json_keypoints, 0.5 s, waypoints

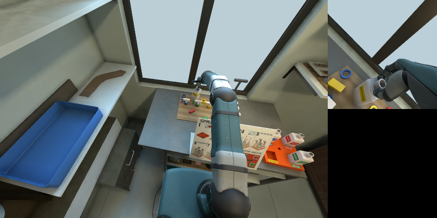R 831 47 148, 1 0 -100, 100 4 1, 24, tips 15 27 125, 24 66 126, 6 66 126. Base. Camera 14 187 855, 60 11 -79, 19 -98 0
{"arm": {"points": [830.3, 47.3, 268.0, 808.8, 46.4, 147.9, 853.2, 48.2, 148.1], "thumb": [15.3, 26.8, 124.6], "index": [24.1, 66.2, 125.5], "middle": [6.4, 66.3, 125.9]}, "base": [0.0, 0.0, 0.000]}

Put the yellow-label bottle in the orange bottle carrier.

{"arm": {"points": [831.5, 47.7, 267.8, 804.8, 46.6, 147.6, 859.4, 48.8, 147.9], "thumb": [15.3, 21.8, 124.6], "index": [24.5, 71.6, 125.5], "middle": [6.4, 71.8, 125.7]}}
